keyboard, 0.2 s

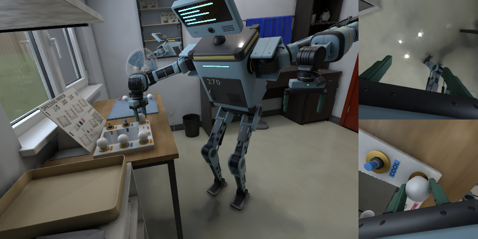R -268 408 1047, 0 100 0, 59 0 81, 48. L 482 302 725, 1 100 0, -95 1 32, 110. Base. Camera 474, -3 39 92, 100 9 0

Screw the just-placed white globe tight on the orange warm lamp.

R> e9 x5
